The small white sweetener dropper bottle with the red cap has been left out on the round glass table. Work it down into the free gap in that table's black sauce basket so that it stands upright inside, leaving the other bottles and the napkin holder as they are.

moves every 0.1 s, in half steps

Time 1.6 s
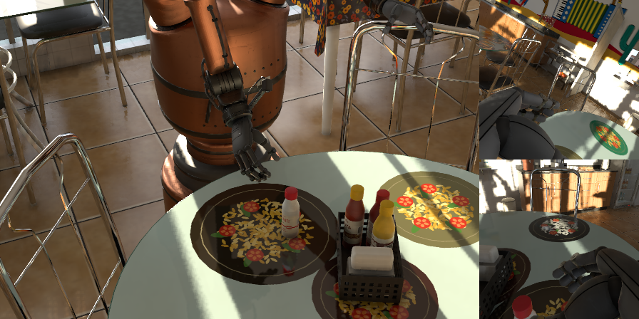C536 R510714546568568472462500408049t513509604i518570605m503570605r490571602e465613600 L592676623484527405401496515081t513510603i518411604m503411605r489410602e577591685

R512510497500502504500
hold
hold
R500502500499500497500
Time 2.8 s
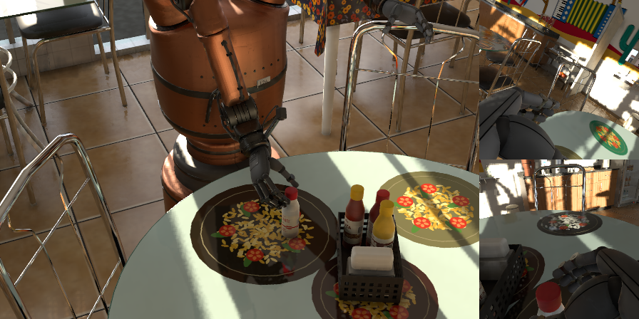C536 R519727540573561470461500408049t513509604i518570605m503570605r490571602e470632596 L592676623484527405401496515081t513510603i518411604m503411605r489410602e577591685

R500498500
hold
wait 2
Rt500512500i500488500m500488500r500488500
hold
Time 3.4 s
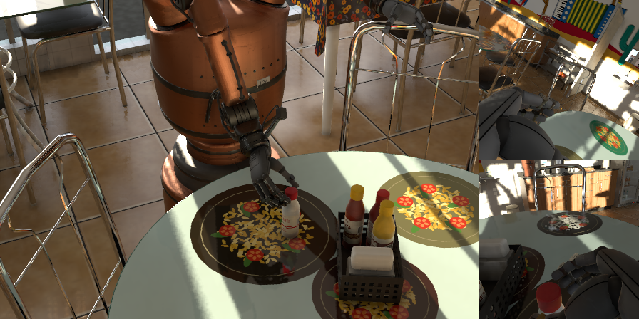C536 R519727540573561470461500408038t513514605i518564606m503564606r489565603e470632596 L592676623484527405401496515081t513510603i518411604m503411605r489410602e577591686

Rt500511500i500488500m500487500r500488500
Rt500510500i500488500m500488500r500488500
Rt500509500i500494500m500494500r500494500
Rt500501499i500498499m500499499r500493500
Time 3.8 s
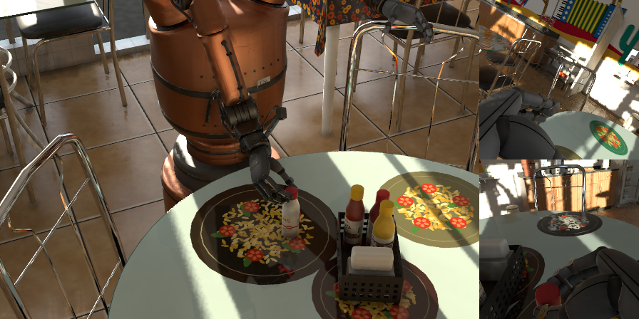C536 R519727540573561469461500408022t513520606i518555606m503555606r489553603e470632596 L591676623484527405401496515081t513510603i518411604m503411605r489410602e577591686

Rt501509497i500495498m500498498
Rt501516495i499490497m500495498
Rt502521493i499488496m500494497
Rt502519494m500494498r500497499
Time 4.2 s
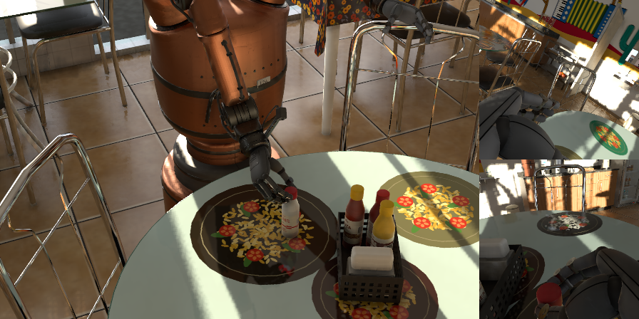C536 R519727540573561469461500408020t513522604i517555605m503555605r489550603e470632596 L592676623484527405401496515081t513510603i518411604m503411605r489410602e577591686

R500488500t502520494i500487496m501493498r500495498
R503472497
R513452490500498500500r501497499
R524434480499496502500
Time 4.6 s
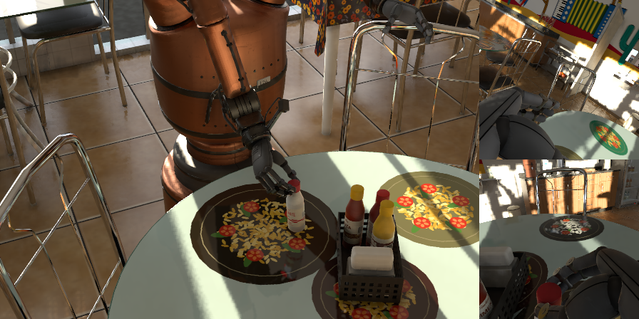C536 R521720539573561470462500407020t513522604i518554605m504555606r490547602e470627597 L592676623484527405401496515081t513510603i518411604m503411605r489410602e577591686

R537430466501492503500
R547438458501490503500
R554450452501490503500
R560458448499490502500
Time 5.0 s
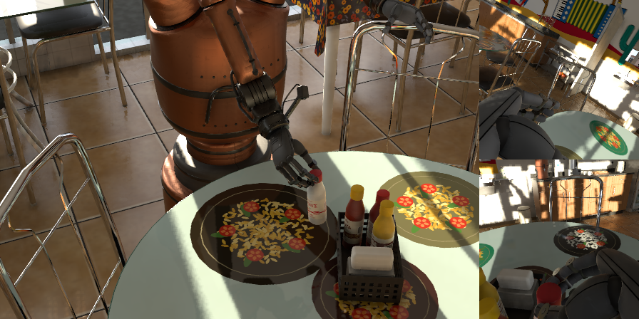C536 R532707529574563476469500405020t513522604i519554605m504555606r490547602e471621599 L592676623484527405401496515081t513510603i518411604m503411605r489410602e577591686

R561468446499490502500
R562476445501492503500
R559484446501492503500m500493497r499500500
R554494452499492502500
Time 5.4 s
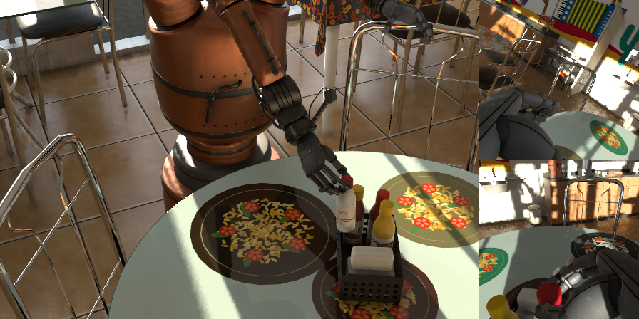C536 R546703517574564482476500403020t513522604i519554605m504555606r489547602e478629600 L592676623484527405401496515081t513510603i518411604m503411605r489410602e576591686

R541502463
R529506476500498500500
R517506486
R507502494
